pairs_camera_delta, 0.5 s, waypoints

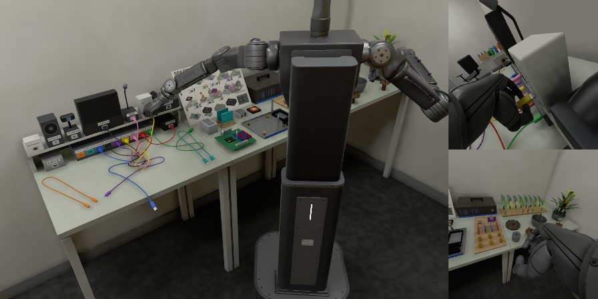R 677 -323 1691, -45 70 56, 19 -54 82, 8, tips 15 25 91, 15 55 92, 5 36 62, -8 34 56, -18 33 50. L -367 -163 1807, -19 72 67, 87 -20 46, 4, tips 16 -28 90, 15 -51 92, 5 -37 53, -8 -35 47, -18 -35 43. Base. Camera 935, -5 -84 -54

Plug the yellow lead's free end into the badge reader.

R: position x=+0 y=+0 z=+0 rotation rx=+0.1 ry=+0.0 rz=+0.0 | L: position x=-3 y=-3 z=+4 grip=-4 thumb thumb_x=+2 thumb_y=-23 thumb_z=-17 index index_x=+6 index_y=+23 index_z=-18 middle middle_x=+0 middle_y=+0 middle_z=+0 ring ring_x=+0 ring_y=+0 ring_z=+0 little little_x=+0 little_y=+1 little_z=+1 | base forward=+0 left=+0 turn_left=+0.0
